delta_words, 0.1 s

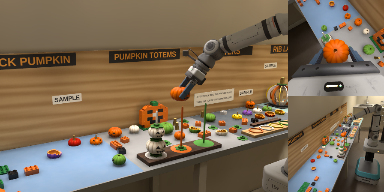R 154 271 1251, -59 81 -3, -6 -1 100, 82. Base. Camera 1334, 0 22 98, 100 -1 0

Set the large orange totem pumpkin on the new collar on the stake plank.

R right 12 down 13 away 2 ccw 1 close 5 B500500500
